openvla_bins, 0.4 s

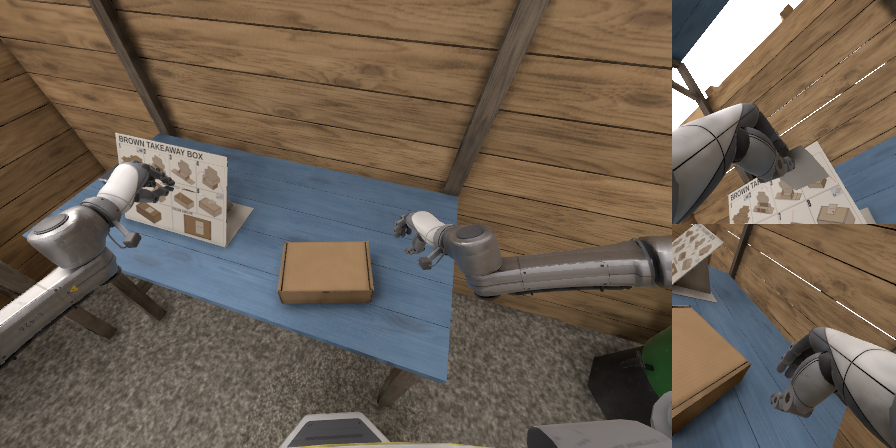R 182 47 739, -16 45 88, -29 -87 40, 31, tips 15 27 134, 24 74 135, 6 74 135, -11 75 131. L -405 -97 668, 15 -10 98, -14 98 12, 0, tips 17 -41 134, 19 -53 135, 7 -48 68, -11 -47 60. Base. Camera 764, 0 -65 -76

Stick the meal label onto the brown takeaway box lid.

128 128 128 128 128 128 76 128 128 128 128 128 128 128 128 128 128 128 128 194 152 136 127 120 120 1 128 128 128 128 128 128 128 128 128 128 128 128 128 128 128
